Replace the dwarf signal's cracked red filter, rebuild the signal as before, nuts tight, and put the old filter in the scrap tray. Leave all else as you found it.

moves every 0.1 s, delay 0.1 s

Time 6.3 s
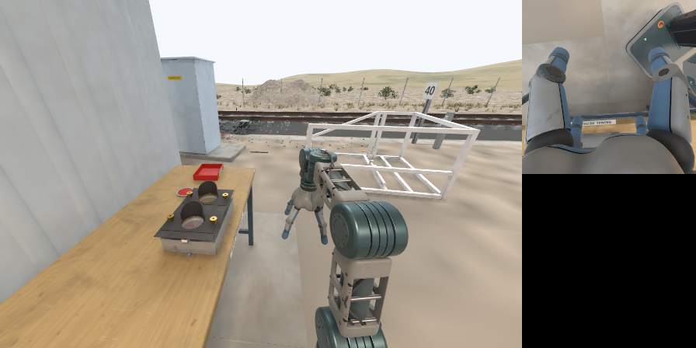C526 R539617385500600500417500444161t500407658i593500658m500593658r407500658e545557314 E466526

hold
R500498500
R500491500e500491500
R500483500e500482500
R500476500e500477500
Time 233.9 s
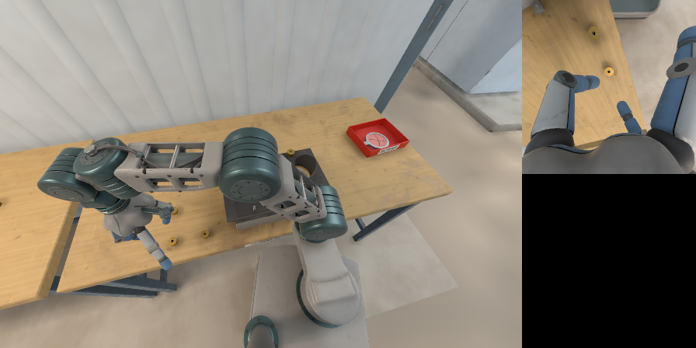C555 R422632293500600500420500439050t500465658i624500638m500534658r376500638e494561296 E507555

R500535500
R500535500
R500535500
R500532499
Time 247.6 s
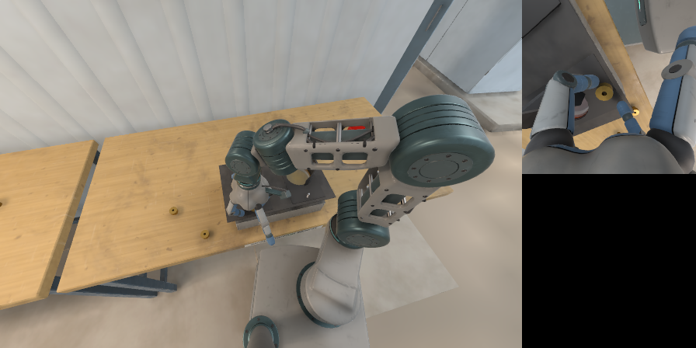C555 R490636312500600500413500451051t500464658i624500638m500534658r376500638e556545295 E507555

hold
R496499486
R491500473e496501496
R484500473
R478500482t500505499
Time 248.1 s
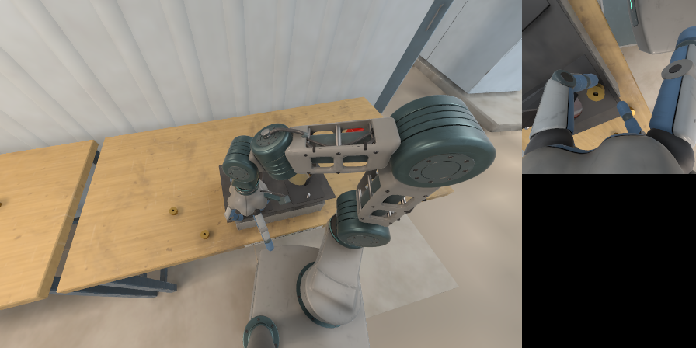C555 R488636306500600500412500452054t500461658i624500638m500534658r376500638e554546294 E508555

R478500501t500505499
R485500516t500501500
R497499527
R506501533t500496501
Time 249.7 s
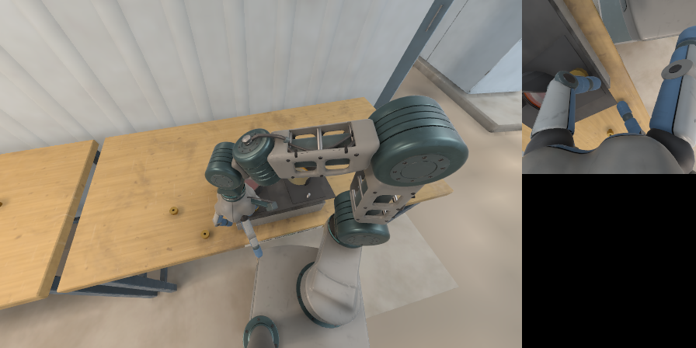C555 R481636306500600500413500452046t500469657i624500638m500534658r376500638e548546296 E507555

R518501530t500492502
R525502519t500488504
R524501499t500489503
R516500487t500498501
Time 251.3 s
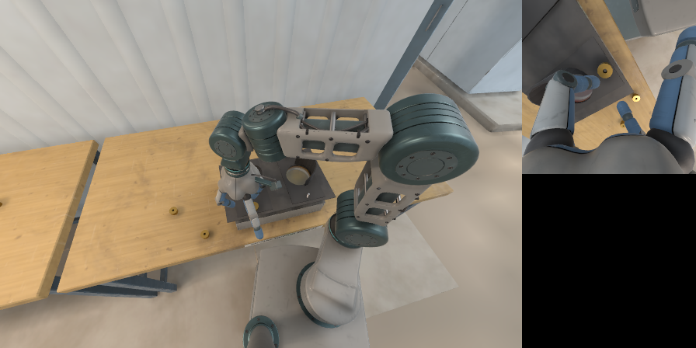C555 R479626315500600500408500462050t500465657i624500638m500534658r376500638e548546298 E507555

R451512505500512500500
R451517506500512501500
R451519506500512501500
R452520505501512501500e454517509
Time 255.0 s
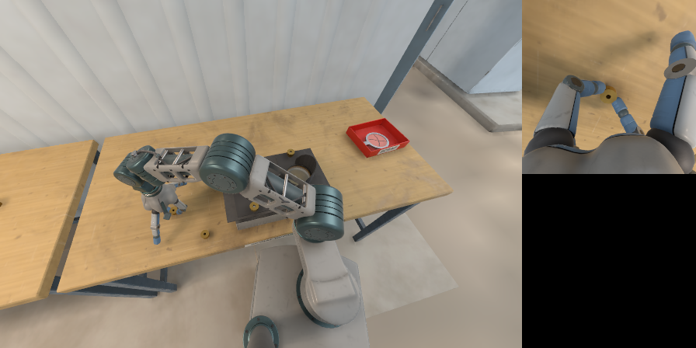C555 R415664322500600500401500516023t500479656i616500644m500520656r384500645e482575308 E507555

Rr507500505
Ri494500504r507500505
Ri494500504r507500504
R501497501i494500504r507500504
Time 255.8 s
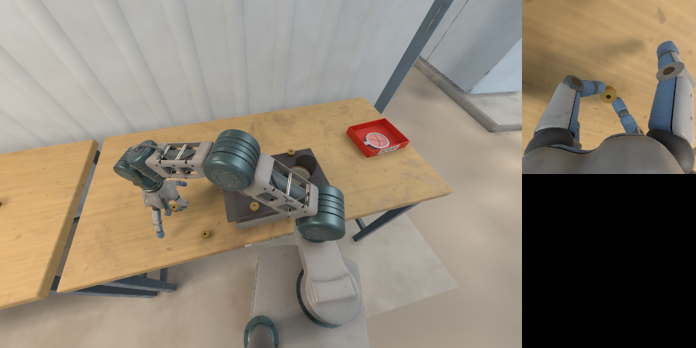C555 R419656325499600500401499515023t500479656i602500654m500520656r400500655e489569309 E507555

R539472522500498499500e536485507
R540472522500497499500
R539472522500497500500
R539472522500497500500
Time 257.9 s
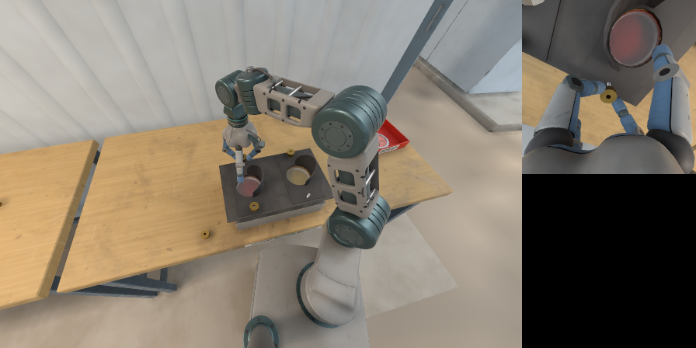C555 R481630360500600500400500502023t500479656i598500656m500520656r402500656e536553314 E507555

R499504500
R500505500
R500505500
R500505500
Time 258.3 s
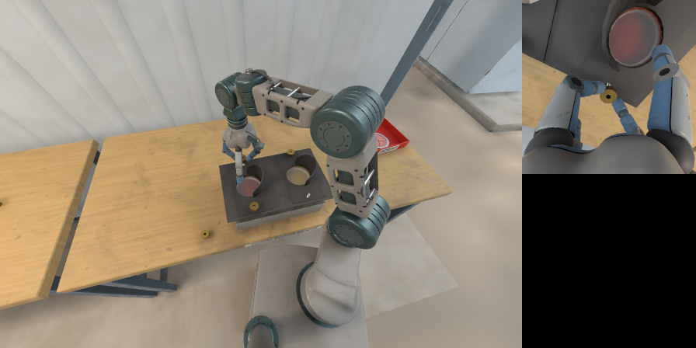C555 R481632360500600500400500502023t500479656i598500656m500520656r402500656e535553315 E507555

R500505500
R501505500
R501504500
R500505500
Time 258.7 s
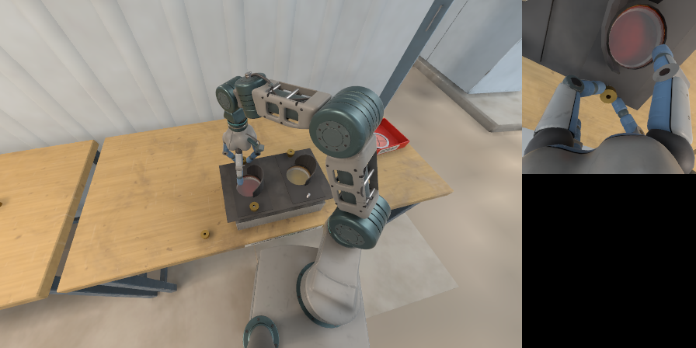C555 R481634360500600500400500502023t500479656i598500656m500520656r402500656e535553315 E507555

R500505500
R500505500500499500500
hold
R500500500500500500500
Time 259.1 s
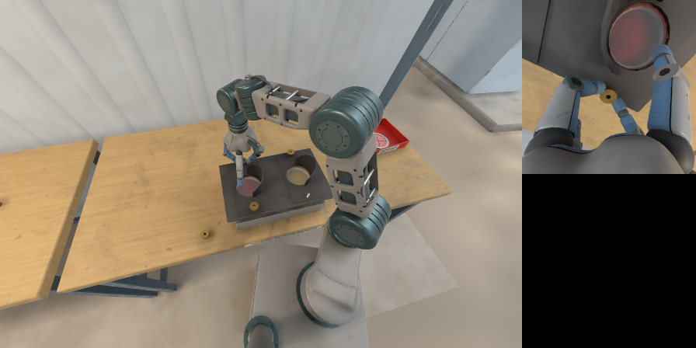C555 R481635360500600500400500501022t500479656i598500656m500520656r402500656e535554315 E507555

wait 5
Rt500508497m500487494
Rt500503499m500495498
R501501500t500499500m500501500
Rt500497500m500503500
Rt500495500m500505500
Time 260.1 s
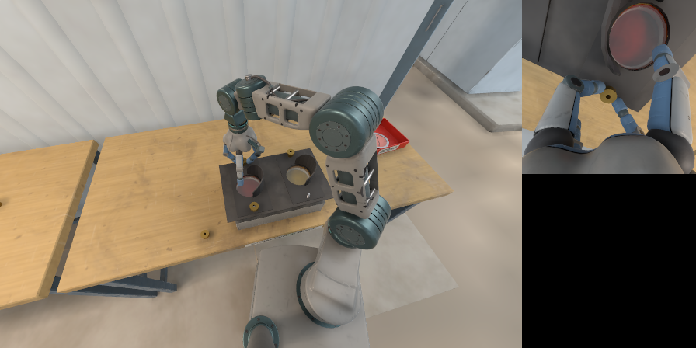C555 R481635360500600500400500502025t500477657i598500656m500522657r402500656e535553315 E507555

R498501499t500488500i512500493m500513500r488500493
R485500491t500490500i515500491r482500489
R471500484t500494501i518500488r481500487
R467500487i514500490m500503501r486500490
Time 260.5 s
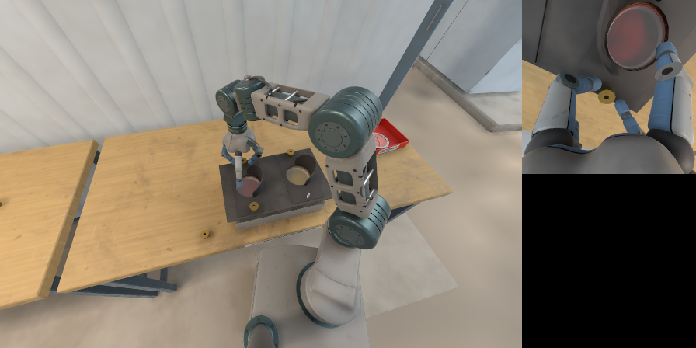C555 R477636357500600500400500502049t500465657i609500650m500533657r390500649e532554314 E507555

R471500496i511500492r490500492
R482500511t500505499
R495500520t500503499i505500496r496500496
R509500525t500501499
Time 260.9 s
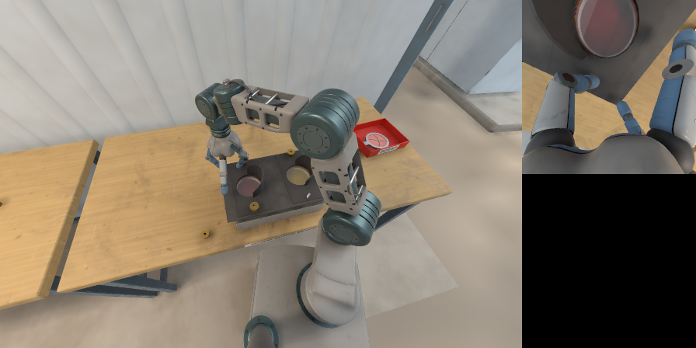C555 R468636356500600500400500502049t500466658i621500641m500534658r378500640e526555316 E507555

R520501525i502500498
R528502517t500493502
R530502505t500488504
R522501489t500486505
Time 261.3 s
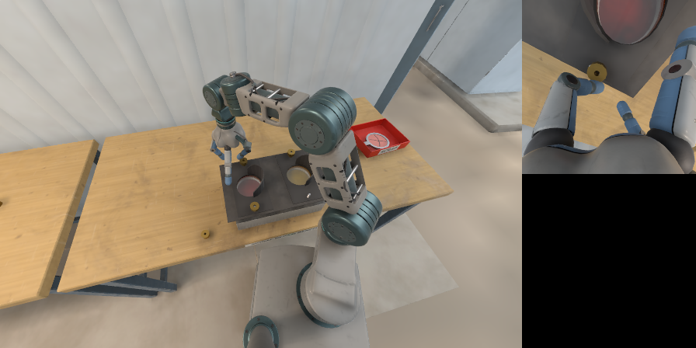C555 R473635365500600500400499501040t500476654i624500639m500534658r376500638e528556319 E507555

R507500479t500490503
R492500477t500499500
R482500479t500503499
R477500487
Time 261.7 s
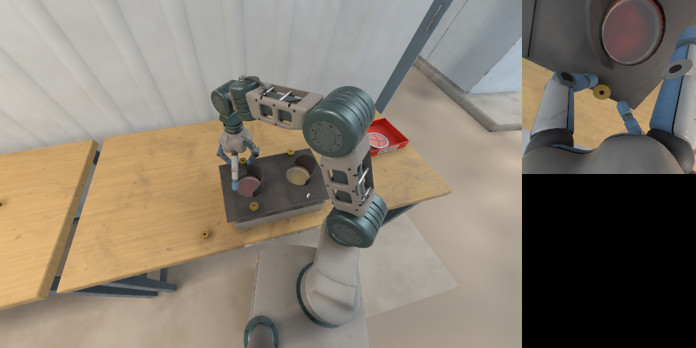C555 R476636357500600500400500502056t500460659i624500638m500534658r376500638e531554315 E507555

R475500496500499500500t500507498
R482500510t500508498
R494500521t500506498
R509500526t500504499
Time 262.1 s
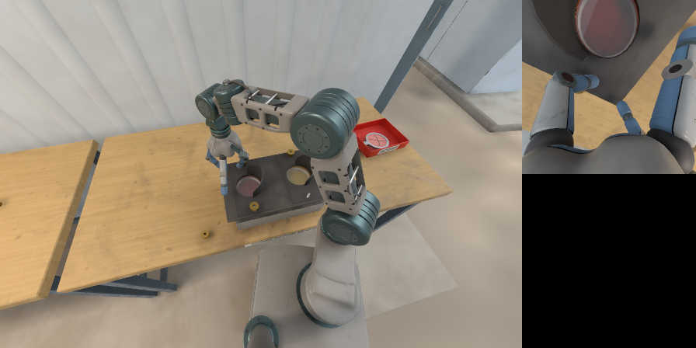C555 R468636357500600500400500501048t500467657i624500638m500534658r376500638e525556317 E507555

R520501525t500499501
R527502516t500494502
R529502505t500489504
R522502490t500486505
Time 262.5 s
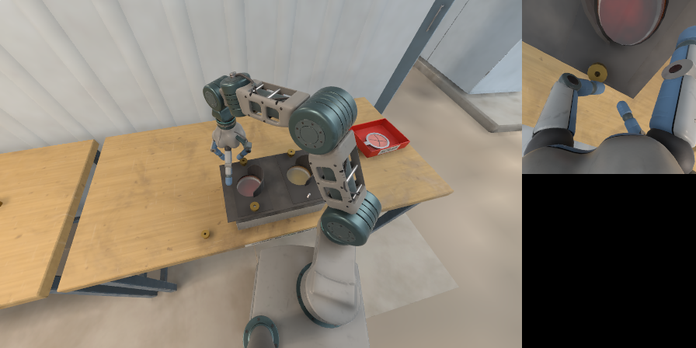C555 R474636365500600500400500501039t500476654i624500638m500534658r376500638e530555318 E507555

R508500480t500488504
R492500477t500495501
R482500479t500500499
R477500487t500503499
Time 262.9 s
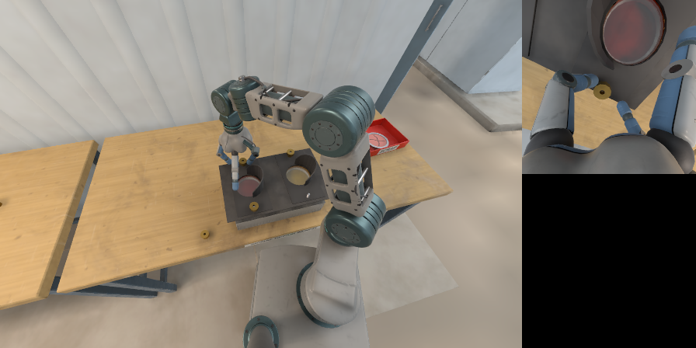C555 R476636357500600500400500501056t500460659i624500638m500534658r376500638e531553315 E507555

R475500496t500507498
R482500511t500508498
R494500521t500507498
R509500526t500504499e501508512
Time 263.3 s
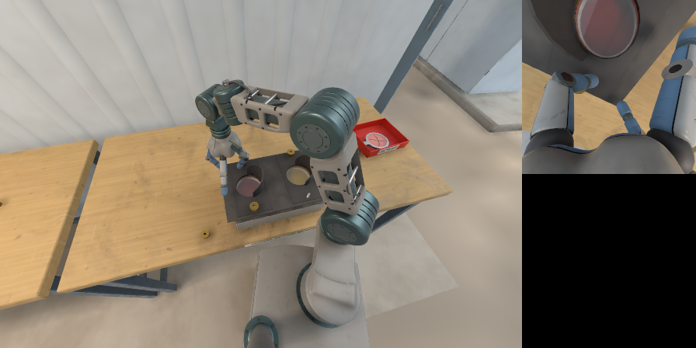C555 R468636357500600500400500501049t500467657i624500638m500534658r376500638e525555317 E507555

R520500525
R527501516t500494502
R529502505t500489504
R522502490t500486505
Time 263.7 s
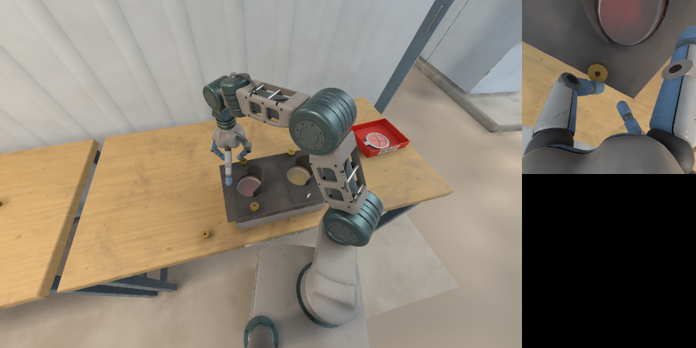C555 R474636365500600500400500501039t500476654i624500638m500534658r376500638e530556318 E507555

R509501480t500488504
R491500476t500496501
R481500477t500501500
R475500485t500504499
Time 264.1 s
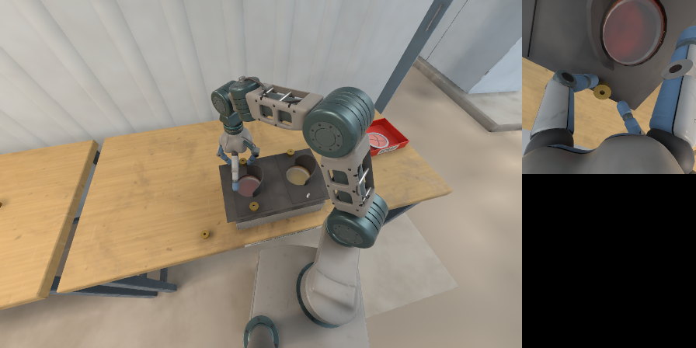C555 R475636357500600500400500501056t500459659i624500638m500534658r376500638e531554314 E507555

R473500496t500507498
R482500512t500507498
R496500522t500502499
R511500526
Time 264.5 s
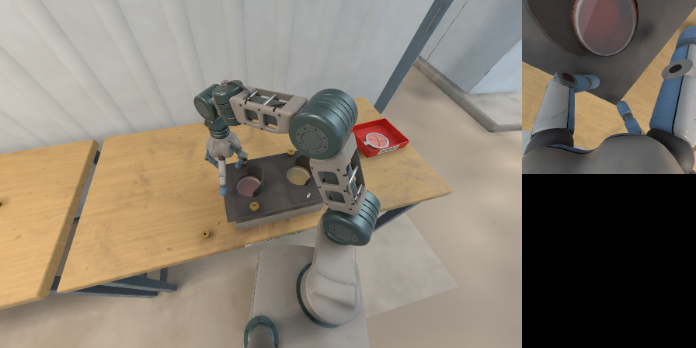C555 R467636356500600500400500501050t500466657i624500638m500534658r376500638e526556316 E507555

R522501525
R530502517t500493502
R532502504t500489504
R521501488t500489504
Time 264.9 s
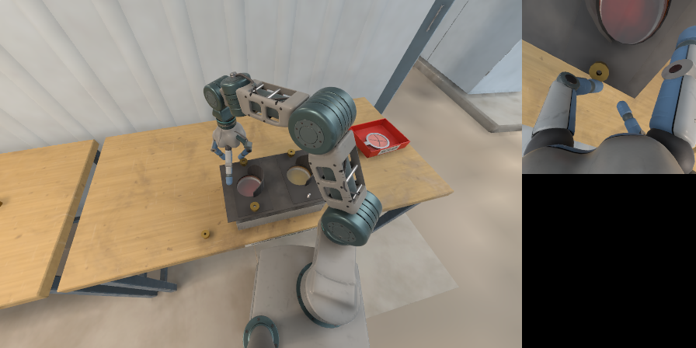C555 R475636365500600500400500501047t500469656i624500638m500534658r376500638e530556319 E507555

R507499481t500497501
R501500486t500501499
R500500495t500503499
hold
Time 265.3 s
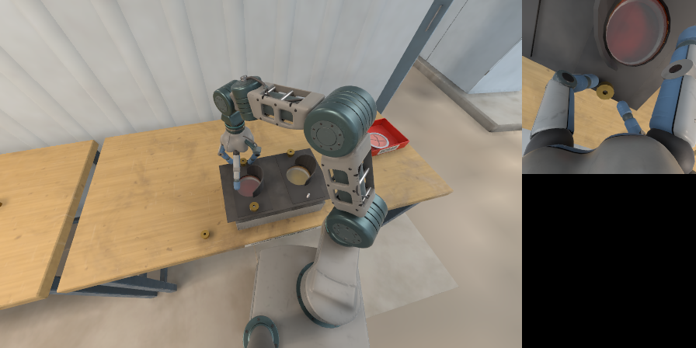C555 R479636360500600500400500501052t500464658i624500638m500534658r376500638e533554316 E507555

hold
hold
hold
R489500489
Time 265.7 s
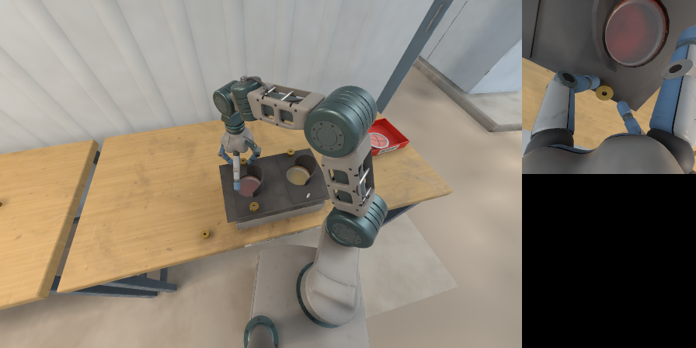C555 R479636360500600500400500501050t500465658i624500638m500534658r376500638e533554316 E507555

R478500480
R471499484
R472500496t500505499
R483500512t500505499
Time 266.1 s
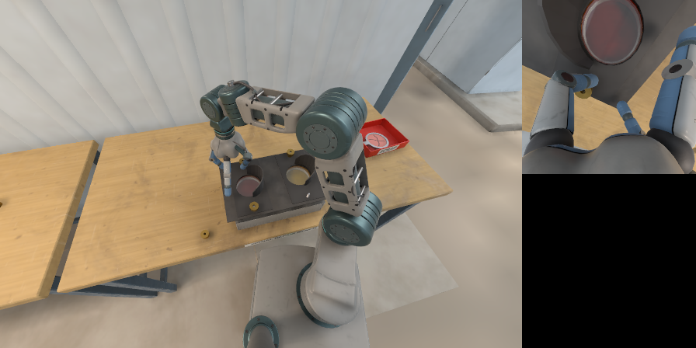C555 R470636355500600500400500501052t500464658i624500638m500534658r376500638e529554315 E507555

R496500521t500502499
R510500525t500499500
R522501526
R531501517t500493502
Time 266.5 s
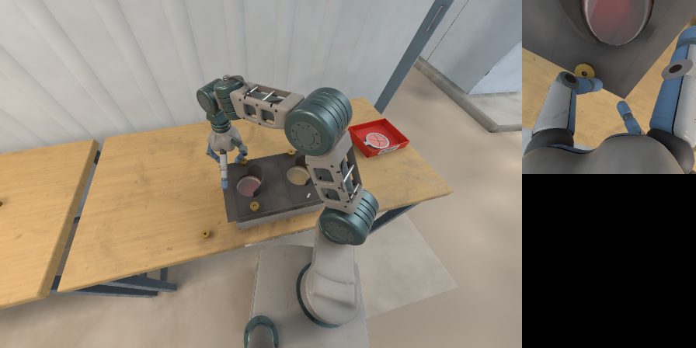C555 R470636364500600500400500501042t500474655i624500638m500534658r376500638e526556319 E507555

R532502505t500489503
R522502488t500487504
R506499479t500496501e513496487
R489500474t500501500
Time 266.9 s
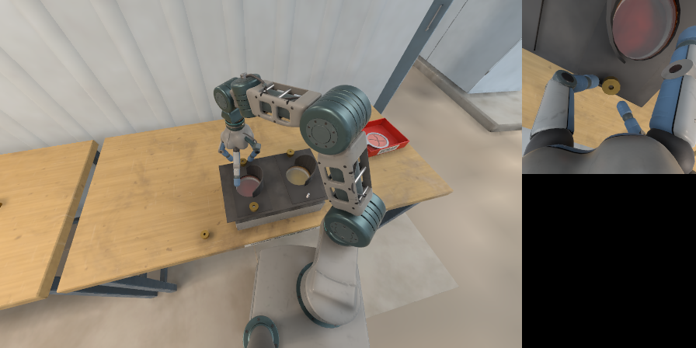C555 R478636361500600500400500501053t500462658i624500638m500534658r376500638e532554316 E507555

R479500476t500503499
R473500485
R472500496t500506499
R482500511t500506499
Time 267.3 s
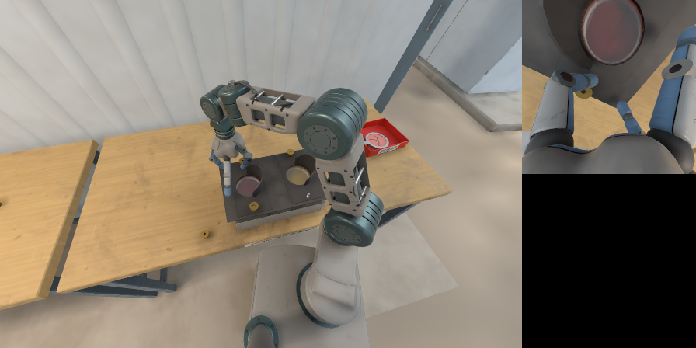C555 R469636355500600500400500501051t500464658i624500638m500534658r376500638e527555315 E507555

R496500522t500502500
R511500526
R522501525t500497501
R530502518t500492502
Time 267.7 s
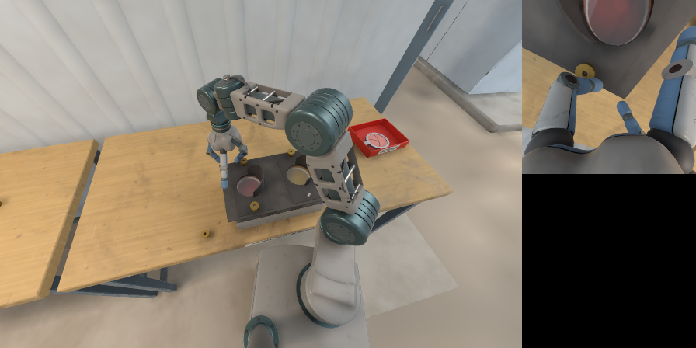C555 R470635364500600500400500501041t500475655i624500638m500534658r376500638e526557319 E508555

R532502505t500488503
R522501488t500488503
R508499480500498500500t500496501
R505500485500484500500t500501500
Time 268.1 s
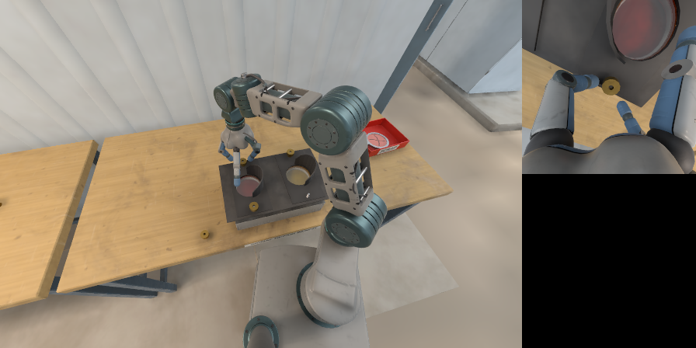C555 R479636361500600500400500500053t500462658i624500638m500534658r376500638e533554316 E507555

R509500495500471500500t500508499m500493499
R508500500500477500500t500514499m500487499
R503500500t500513500m500487500
Rt500512500m500490500
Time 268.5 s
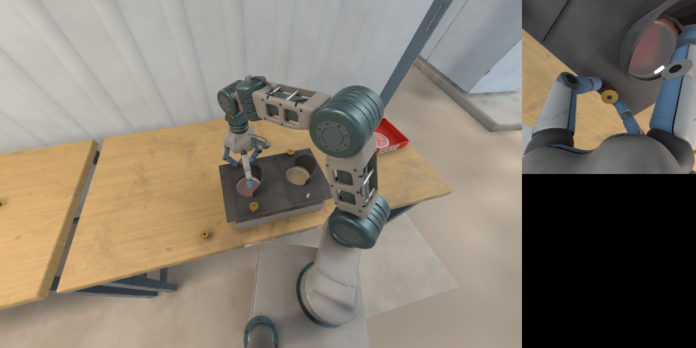C555 R481636360500600500404500472035t500472657i624500638m500526657r376500638e535553315 E507555

Rt500509496i499500501m500487494r501500502
Rt500521488i496500503m500469481r503500503
Rt500530479i493500506m500454463r507500506
Rt500531478i493500506m500454461
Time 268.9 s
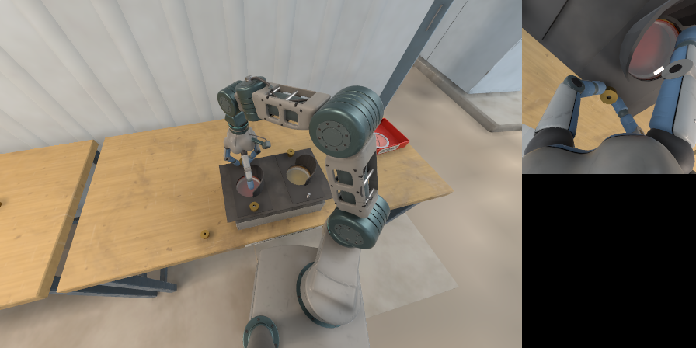C555 R481636360500600500404500472021t500480656i620500641m500520656r379500641e535553315 E507555

Rt500532478i493500505m500453459r507500505
Ri493500505m500453458r507500505
Ri493500505r507500505
Ri493500505r507500505
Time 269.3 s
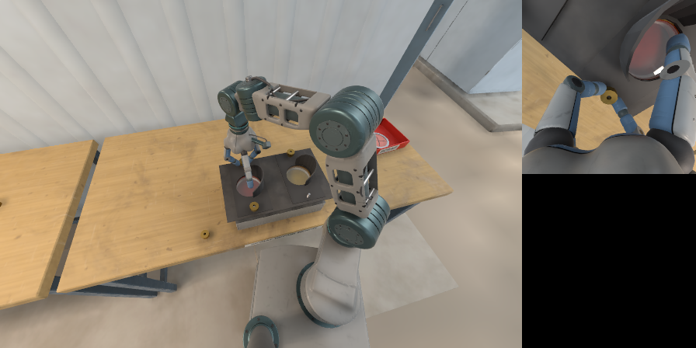C555 R481636360500600500404500472020t500481656i613500647m500520656r386500646e535553315 E507555

Ri493500505r507500505
Ri493500504r507500504
Rt500531478i494500503r507500504
R500498500r508500504
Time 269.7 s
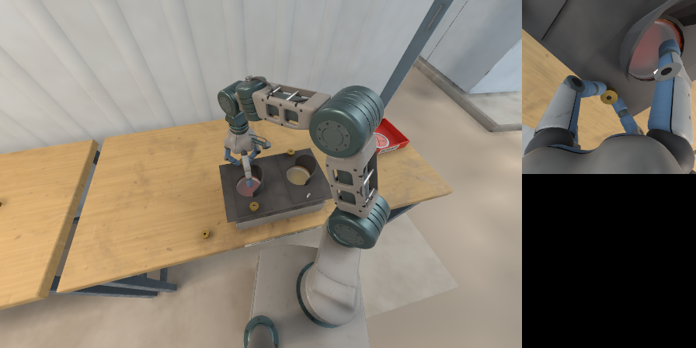C555 R481636360500600500404500472020t500481656i604500653m500520656r395500652e535553315 E507555

R500497499i495500502r507500504
Ri495500503r506500503
hold
hold
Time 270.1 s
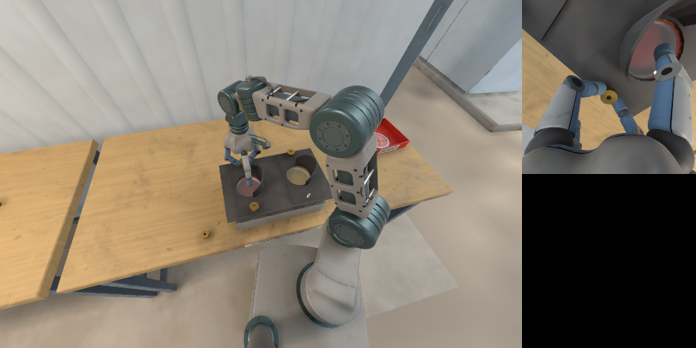C555 R481636360500600500404500472020t500480656i599500655m500520656r402500655e535553315 E507555

R500497500500507500500
R500497500500513500500
R500497499500516500500i501500499
R500497499500517500500
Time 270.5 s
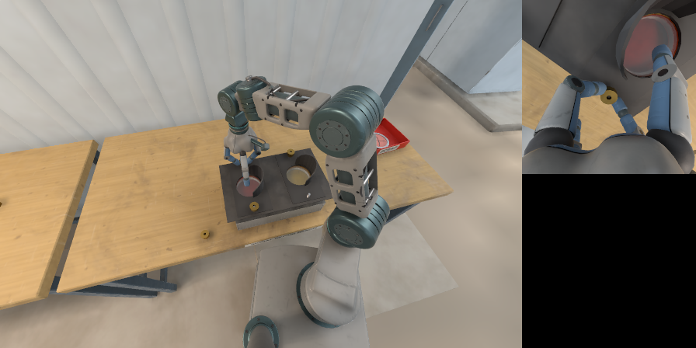C555 R481636360500600500401500487020t500480656i598500656m500520656r403500656e535553315 E507555

R500497500500517500500
R500497500500517499500i499500500m500452457
R500497500500517499500
R500497500500516500500
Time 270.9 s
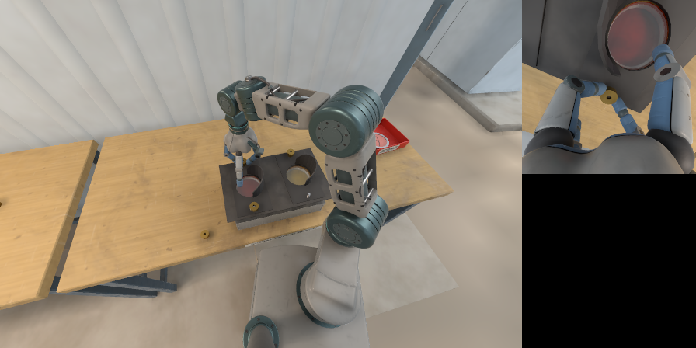C555 R481636360500600500401500511020t500480656i598500656m500520656r403500656e535553315 E507555

R500497499500512500500
R500497499500508500500
R500497499500506500500
R500497499500506500500
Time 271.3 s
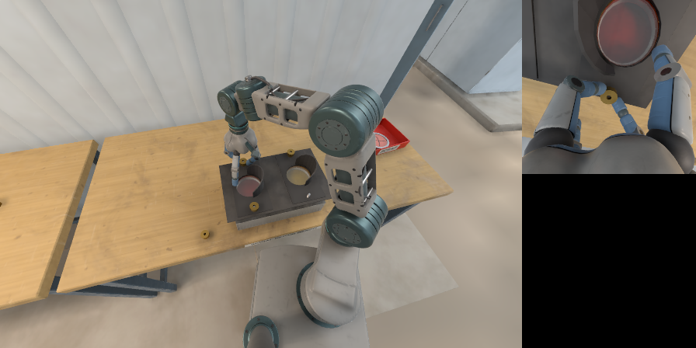C555 R481636360500600500403500525020t500480656i597500656m500520656r403500656e535553314 E507555

R500497500500506500500
R500497500500506500500
R500497499500506500500
R500497499500506500500
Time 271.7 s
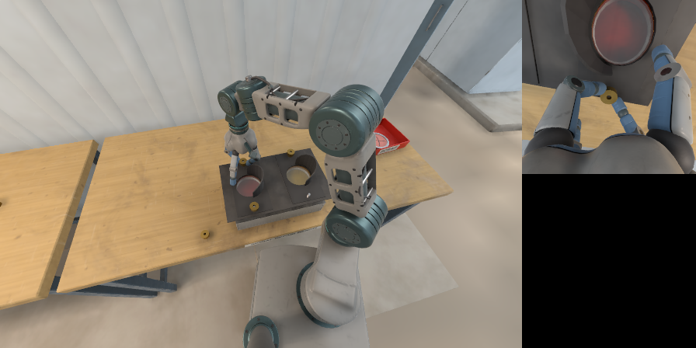C555 R481636360500600500406500533020t500480656i597500656m500520656r403500656e535553315 E507555

R500497500500506499500
R500497500500506499500
R500497499500506500500
R500497499500506500500
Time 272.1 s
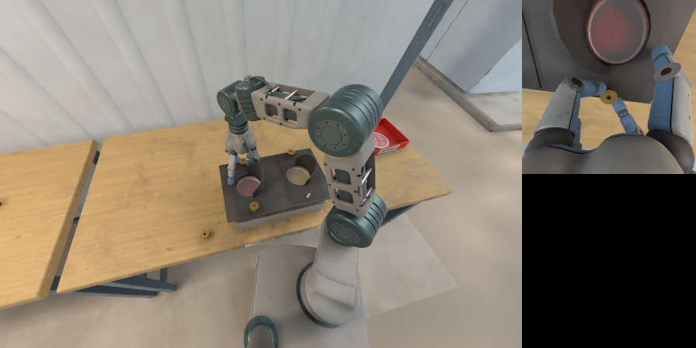C555 R481636360500600500408500540020t500480656i597500656m500520656r403500656e535552314 E507555

hold
hold
R500500499500500500500
hold
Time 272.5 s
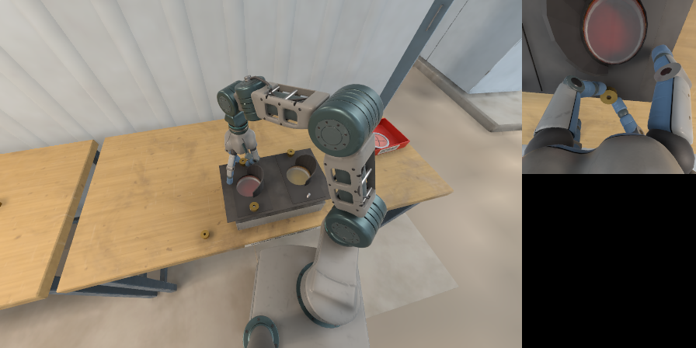C555 R481637360500600500409500542020t500480656i597500656m500520656r403500656e534552315 E507555

hold
hold
R500500500500500500500
hold
hold
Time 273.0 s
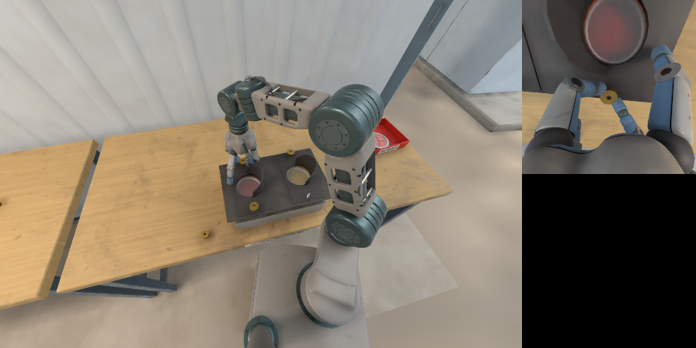C555 R481637360500600500409500542020t500480656i597500656m500520656r403500656e535552315 E507555

hold
Rt500529480m500454459
R500499500t500515492m500474484
R500497499500502500500t500499500m500501500
Rt500498500m500503500
Rt500496500m500504500
R500498500t500489500i509500495m500512500r491500495
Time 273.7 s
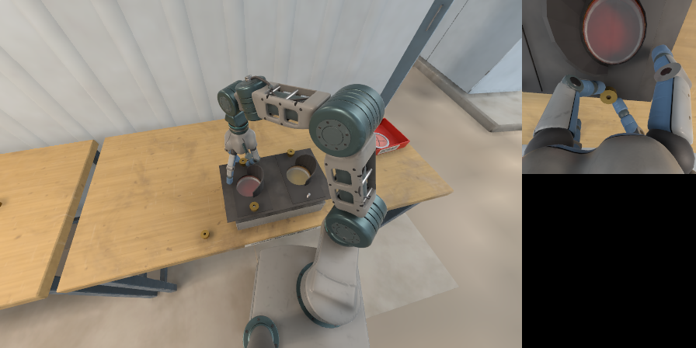C555 R481636360500600500410499543027t500477656i597500656m500523657r403500656e535552315 E507555

Rt500487501i515500492m500513500r483500490
Rt500491501i515500491m500510500r482500489
Rt500497501i517500489m500504500r484500489
Ri513500490m500501501r488500491
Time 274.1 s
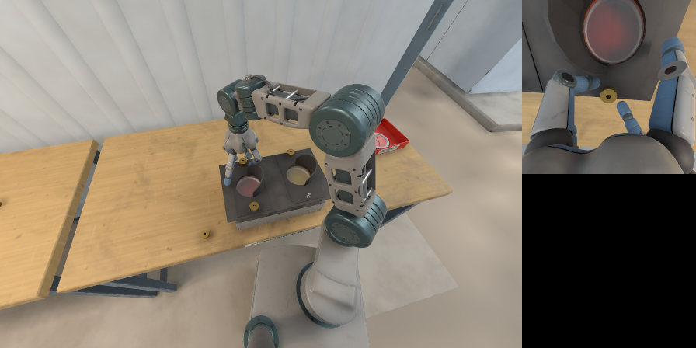C555 R481636360500600500410500543050t500465657i613500647m500534657r385500645e535552315 E507555

Ri510500492
R500490500r495500496
R500475500i503500497
R499465497500498500500r498500498
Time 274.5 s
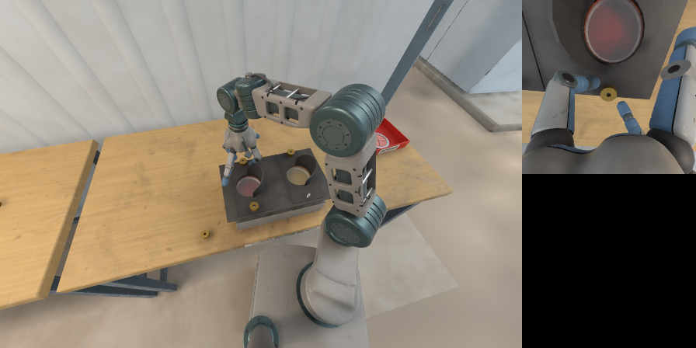C555 R481631360500600500410500543050t500466657i623500639m500535658r377500639e535551314 E507555

R496464492500496500500r499500499
R489471481500490499500
R482482468500483499500
R477491458500478500500
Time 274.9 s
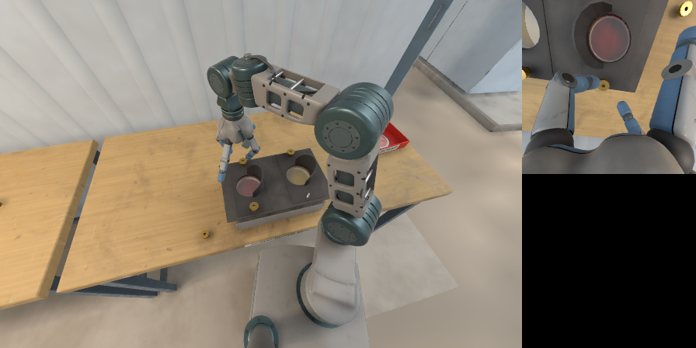C555 R477619352500600500405500530050t500466657i624500638m500535658r376500638e536549310 E507555

R476497455500477500500
R476499455499476500500
R475500455499476500500
R476502456500477500500
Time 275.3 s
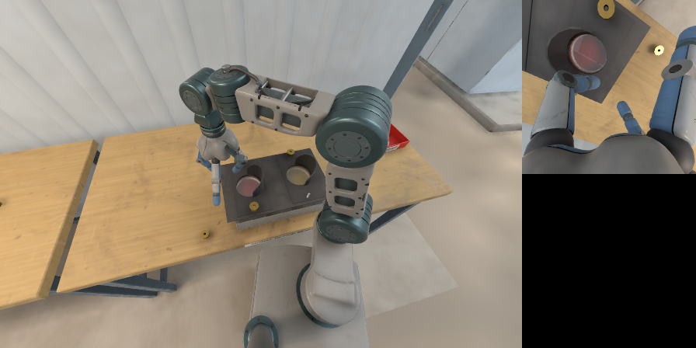C555 R467618333500600500400500495050t500466657i624500638m500535658r376500638e533548305 E507555

R476505457500478500500
R478513461499479500500
R481524466499482500500
R485533470500484500500
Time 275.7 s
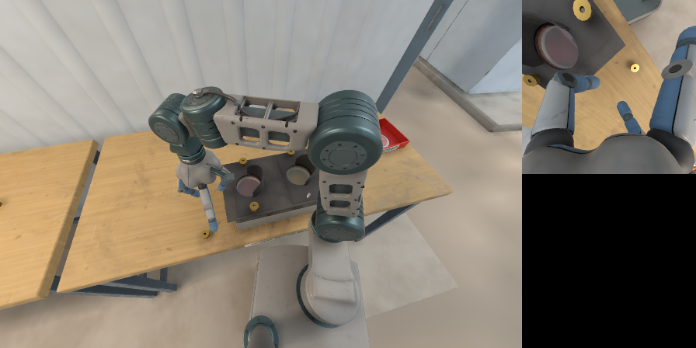C555 R457624316500600500406500465050t500466657i624500638m500535658r376500638e527548302 E507555

R486539473500486500500
R486542475500487500500
R487543476499487501500
R489541479499489501500
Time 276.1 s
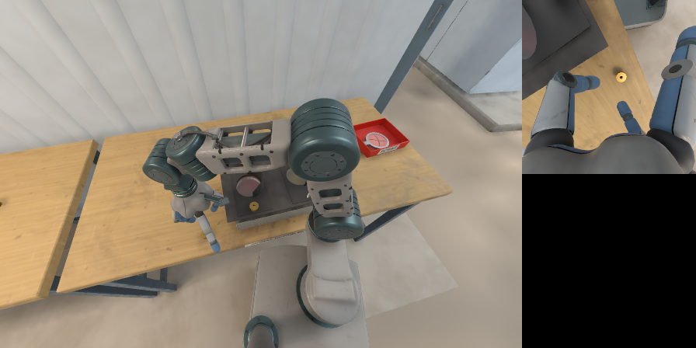C555 R451641305500600500415500447050t500466657i624500638m500535658r376500638e519551300 E507555

R491537483500491501500
R494526489500494500500e487511496
R498511496e496506499
R501502500500500501500
